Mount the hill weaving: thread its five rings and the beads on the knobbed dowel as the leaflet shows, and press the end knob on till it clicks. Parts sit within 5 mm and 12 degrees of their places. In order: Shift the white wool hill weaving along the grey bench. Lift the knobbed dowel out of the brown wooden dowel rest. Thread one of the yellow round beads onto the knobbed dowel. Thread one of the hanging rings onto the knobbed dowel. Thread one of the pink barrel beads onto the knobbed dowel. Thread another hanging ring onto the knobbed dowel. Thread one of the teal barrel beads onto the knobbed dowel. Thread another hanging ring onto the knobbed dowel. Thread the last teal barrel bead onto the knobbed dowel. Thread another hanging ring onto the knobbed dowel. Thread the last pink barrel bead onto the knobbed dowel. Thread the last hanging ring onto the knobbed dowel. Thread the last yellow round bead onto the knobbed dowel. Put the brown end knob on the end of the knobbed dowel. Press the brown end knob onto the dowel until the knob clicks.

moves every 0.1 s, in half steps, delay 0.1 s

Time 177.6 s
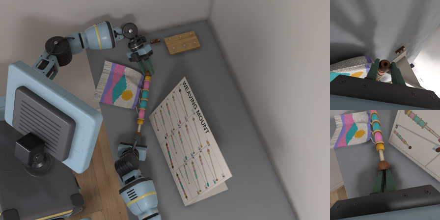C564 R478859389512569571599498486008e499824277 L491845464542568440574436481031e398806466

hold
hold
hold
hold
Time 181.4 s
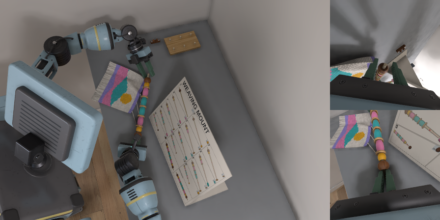C564 R478859389512570571599498486008e499823278 L491846462542568440574436480038e396807466

hold
L500500500500500500474
hold
hold
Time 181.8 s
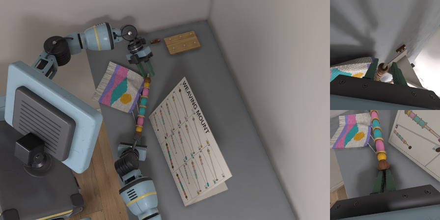C564 R478859389512569571599498486008e499823278 L491845462542568440574436480022e396807466

hold
hold
L499500496
L499502491
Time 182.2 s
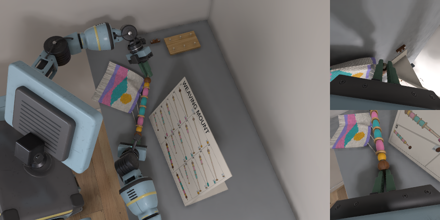C564 R478859389512569571599498486008e499823278 L491845461542568440574436480012e396807466

L497502485e491492504
L497502481
L497504473
L497506471
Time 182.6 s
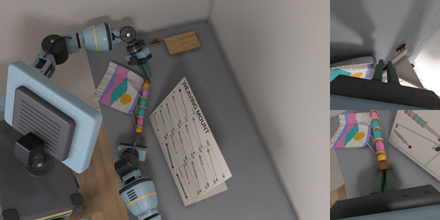C564 R478859388511570571599498486008e499823277 L490845460544568441574436481012e394805467

L499506469
L500506471
hold
L501506473
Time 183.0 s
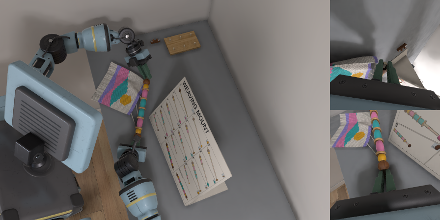C564 R478859387511570570599498486008e499823276 L490846459544569442574436481012e392805468

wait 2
L502504484
L504504495
L504502507
L503500512
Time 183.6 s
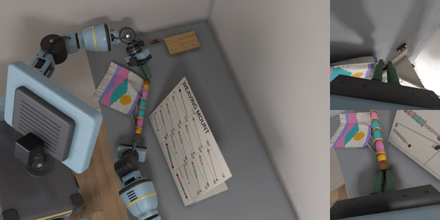C564 R478859388512570570599498486008e499823277 L491845459543568441574436481012e394805467

L502500511
hold
hold
L500500500500500500528
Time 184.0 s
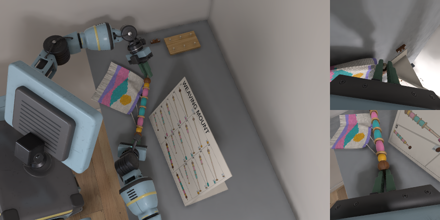C564 R478859389512570571599498486008e499823278 L491845461542568440574436480012e396806466

hold
hold
hold
L499502498
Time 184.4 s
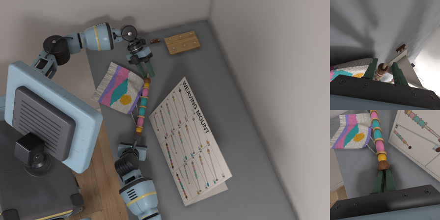C564 R478859389512570571599498486008e499823278 L491845461542568440574436480040e396806466

L498502489
L497504481
L496504476
L496504476
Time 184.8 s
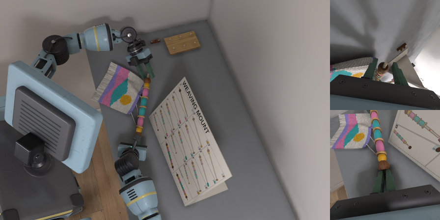C564 R478859389512570571599498486008e499823278 L490846458542568440574436480040e393806467

L499502484
hold
hold
hold
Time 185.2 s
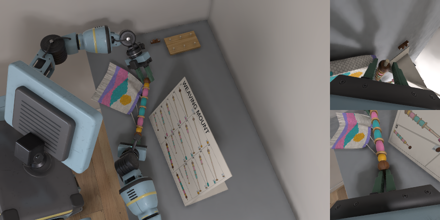C564 R478859389512570571599498486008e499823278 L490846455542568440574436480040e393806467

hold
L500500500500500500460
hold
hold
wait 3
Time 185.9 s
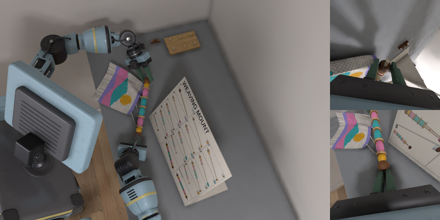C564 R478859389512570571599498486008e499823278 L490846455542568440574436480032e393806467

hold
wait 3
L501500502
L501500504
L500498507
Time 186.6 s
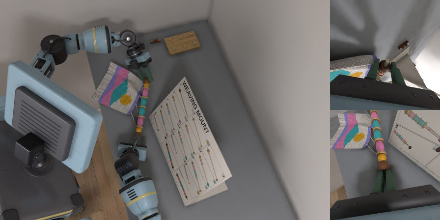C564 R478859389512570571599498486008e499823278 L490846455542568440574436480031e393806467

L500498507
hold
hold
L502498506500498500514
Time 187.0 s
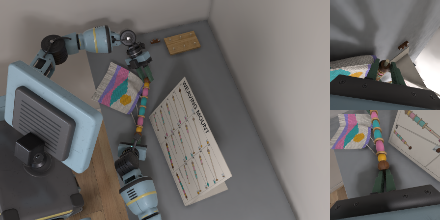C564 R478859389512569571599498486008e499823278 L490846456542568440574436480031e393806467

hold
L499500503
hold
L497494502
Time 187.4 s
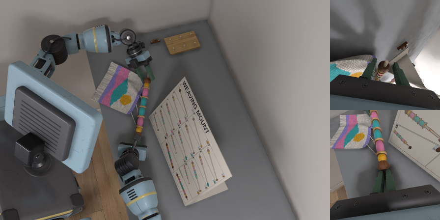C564 R478859389512569571599498486008e499823278 L490846456543568440575436481045e393806467

L493480507
R498500501 L485460510
R496500501498504501500 L476438514
R491500501498508501500 L465422512
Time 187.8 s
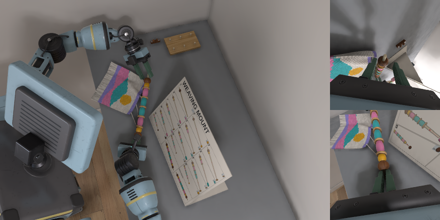C564 R478859389512570570599498484008e499823278 L487838459543568440575436481045e390803468

R485500503496512501500 L456416506
R485500503494514502500 L460426501
R485500503494514502500 L472448497
R488500503492510503500 L483472497
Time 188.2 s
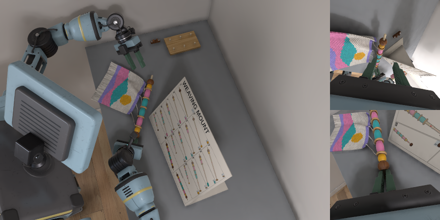C564 R475859389519573566597498474008e498824284 L478822459543568440575436481045e382797470

R489498502491506504500 L492488498
R494498502491506504500
R497500502492504503500
R497500502494502502500
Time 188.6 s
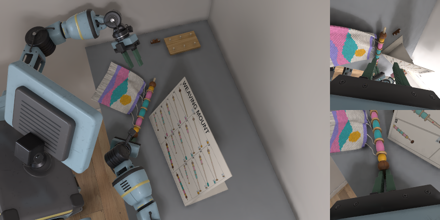C564 R473858390520577560595499470008e498823288 L477821459543568440575436481045e381797470

R496500501494502502500
hold
hold
hold
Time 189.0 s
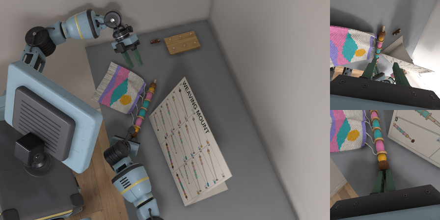C564 R473858390520580557595498469008e498822290 L477821459543568440575436481045e381797470

hold
hold
R500500500500500500522
hold
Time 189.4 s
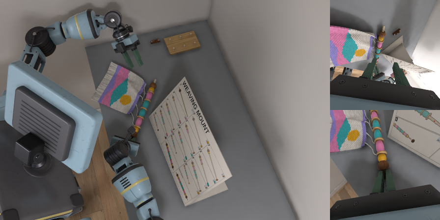C564 R473858390520580557595498469016e498822290 L477821459543568440575436481045e381797470

hold
hold
R500492500
R499480496
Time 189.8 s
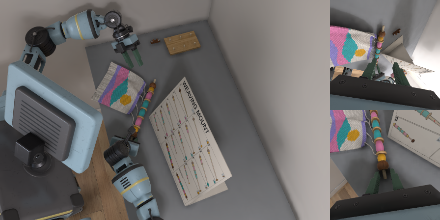C564 R473858390520580557595498469030e498822290 L477821459543568440575436481045e381797470

R496460491
R494436484e511458498
R493420483
R492416481
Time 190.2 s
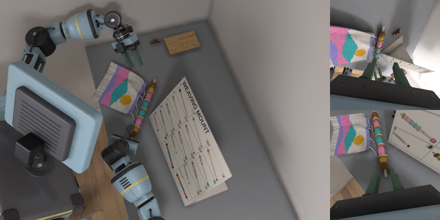C564 R472845387520579557595498469030e500814290 L477821459543568440575436481045e381797470

R494430484
R497452488
R498472494
hold
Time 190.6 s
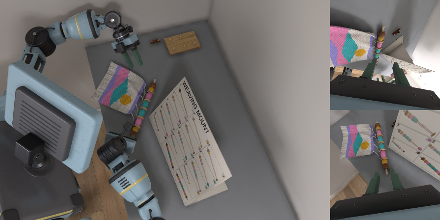C564 R471833384520580557595498469030e500807289 L477821459543568440575436481045e381797470

hold
R500500500
hold
hold
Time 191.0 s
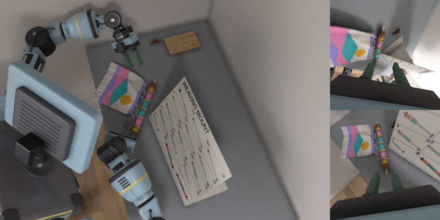C564 R471833384520580557595498469030e500807290 L477821459543568440575436481045e381797470

hold
hold
hold
hold
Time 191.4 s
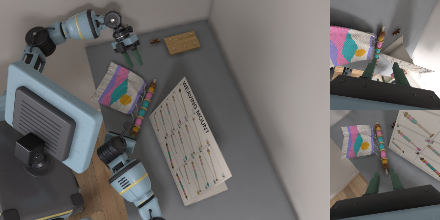C564 R471833384520580557595498469030e500807289 L477821459543568440575436481045e381797470

done
